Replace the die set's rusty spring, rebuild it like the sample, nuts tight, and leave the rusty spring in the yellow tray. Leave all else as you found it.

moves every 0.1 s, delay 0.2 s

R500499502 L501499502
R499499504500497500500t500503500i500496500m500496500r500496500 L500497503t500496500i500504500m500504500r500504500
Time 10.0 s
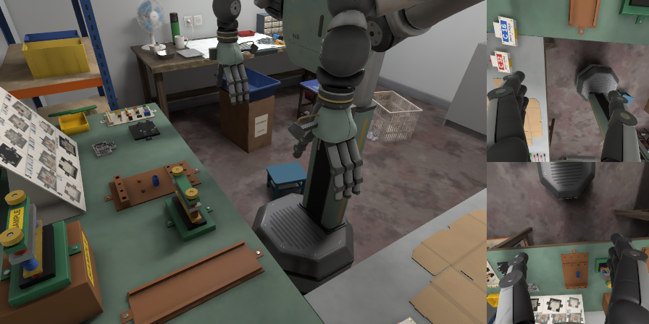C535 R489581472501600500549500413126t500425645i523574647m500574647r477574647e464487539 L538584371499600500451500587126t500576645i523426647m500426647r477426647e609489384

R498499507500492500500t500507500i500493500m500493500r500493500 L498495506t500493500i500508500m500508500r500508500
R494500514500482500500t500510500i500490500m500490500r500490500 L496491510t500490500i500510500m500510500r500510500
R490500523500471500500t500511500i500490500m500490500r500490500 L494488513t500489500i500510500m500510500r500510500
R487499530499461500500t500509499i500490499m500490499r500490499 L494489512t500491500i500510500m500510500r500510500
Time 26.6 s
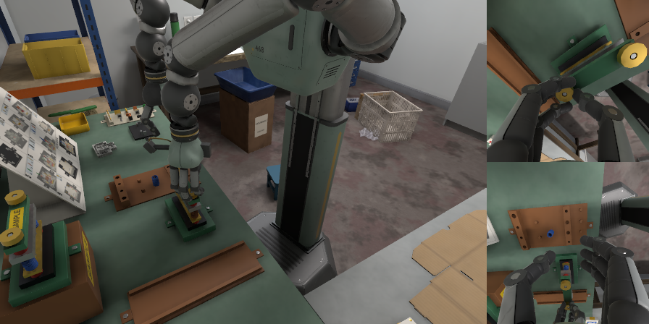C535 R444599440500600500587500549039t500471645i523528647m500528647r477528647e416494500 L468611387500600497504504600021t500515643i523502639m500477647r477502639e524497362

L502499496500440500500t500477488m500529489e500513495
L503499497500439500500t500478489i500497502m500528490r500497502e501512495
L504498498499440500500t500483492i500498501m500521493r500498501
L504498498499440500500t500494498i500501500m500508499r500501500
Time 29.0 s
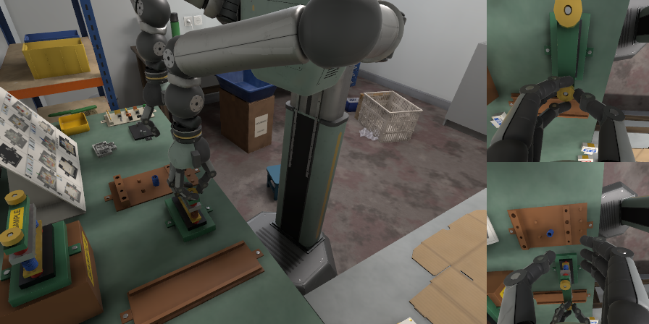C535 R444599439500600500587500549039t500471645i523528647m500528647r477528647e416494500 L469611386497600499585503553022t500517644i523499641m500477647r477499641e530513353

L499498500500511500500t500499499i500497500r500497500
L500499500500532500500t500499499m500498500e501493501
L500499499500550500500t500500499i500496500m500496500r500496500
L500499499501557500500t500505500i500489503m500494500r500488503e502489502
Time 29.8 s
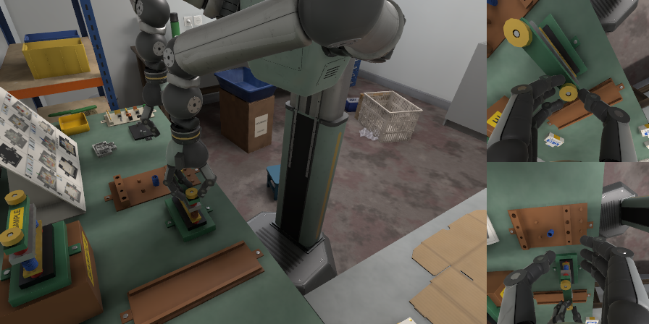C535 R444599439500600500587500549039t500471645i523528647m500528647r477528647e416494500 L468611386497600501595504470037t500526644i523484645m500472647r477483645e530507355

L501499501500559500500t500498501i500496501m500502500r500497501e495489507
L501499501501559500500
L501499500501559499500e493486510
L501499500500559499500t500499500m500501500
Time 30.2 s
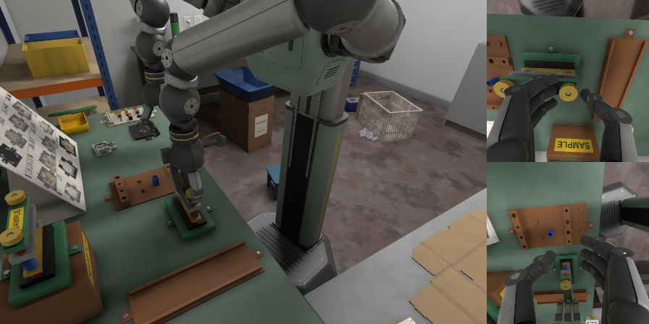C535 R444599439500600500587500549039t500471645i523528647m500528647r477528647e416494500 L468610386499600503536503407037t500529645i523476646m500473646r477475646e529503357

L501499501500559500500
L500499501501558500500e491487513
L501500501501559500500
L501499500500559500500e494497506
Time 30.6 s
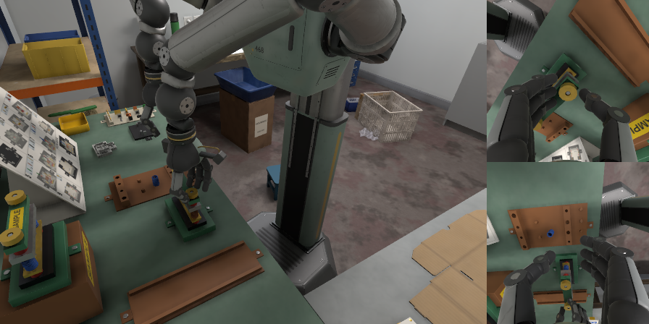C535 R444599439500600500587500549039t500471645i523528647m500528647r477528647e416494500 L468611386502600503450504414035t500527645i523475647m500474647r477475647e526497361

L501499501500560500500e495503502
L501499501500559500500e497505500
L501499500500558500500e498507498
L501499500500558499500e498504499
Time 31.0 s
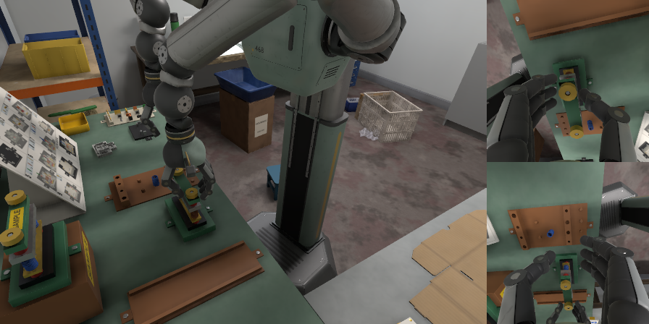C535 R444599439500600500587500549039t500471645i523528647m500528647r477528647e416494500 L468610386503600501401503486035t500527645i523475647m500474647r477475647e524494364

L501499501500559499500e498502500
L502500501501559499500
L502500500501559500500e500498501
L501499500500559500500
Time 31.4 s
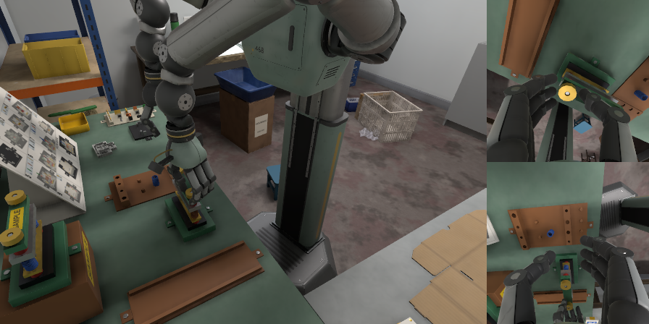C535 R444599439500600500587500549039t500471645i523528647m500528647r477528647e416494500 L468610386503600498426504567035t500527645i523475647m500474647r477475647e523495364

L501499500500559500500
L501499501501559499500
L502499501501557499500t500498500i500502500m500502500r500502500
L501499500500542500500t500495500i500505500m500505500r500505500
